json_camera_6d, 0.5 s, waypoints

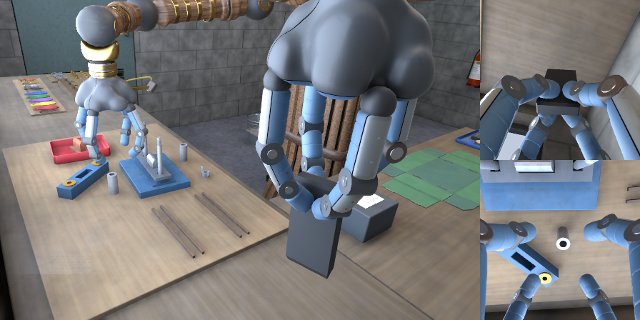R -314 -30 844, -5 89 45, -22 43 -88, 85, tips 0 -52 179, 52 0 178, 0 52 179, -52 0 179. L 80 32 335, -7 89 45, 99 -1 16, 17, tips 0 18 178, 17 3 177, -4 -18 178, -19 -4 177. Base. Camera 1362, 7 -90 -44
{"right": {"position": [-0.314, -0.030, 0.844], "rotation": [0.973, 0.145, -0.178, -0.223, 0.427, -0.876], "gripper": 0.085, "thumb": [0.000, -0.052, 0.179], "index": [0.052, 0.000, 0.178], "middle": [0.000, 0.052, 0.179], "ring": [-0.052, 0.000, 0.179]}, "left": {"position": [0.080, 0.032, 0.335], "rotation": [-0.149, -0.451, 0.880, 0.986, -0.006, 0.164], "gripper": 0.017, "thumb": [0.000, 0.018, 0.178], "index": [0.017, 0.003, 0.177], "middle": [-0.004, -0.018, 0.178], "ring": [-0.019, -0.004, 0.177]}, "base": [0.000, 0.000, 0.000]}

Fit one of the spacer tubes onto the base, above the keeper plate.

{"right": {"position": [-0.325, 0.016, 0.857], "rotation": [0.975, 0.152, -0.164, -0.214, 0.416, -0.884], "gripper": 0.085, "thumb": [0.000, -0.053, 0.179], "index": [0.052, -0.001, 0.178], "middle": [-0.001, 0.052, 0.178], "ring": [-0.052, 0.000, 0.179]}, "left": {"position": [0.080, 0.030, 0.334], "rotation": [-0.158, -0.442, 0.883, 0.985, -0.008, 0.172], "gripper": 0.002, "thumb": [-0.003, 0.003, 0.168], "index": [0.002, -0.011, 0.168], "middle": [0.011, 0.002, 0.166], "ring": [-0.002, 0.011, 0.167]}, "base": [0.000, 0.000, 0.000]}
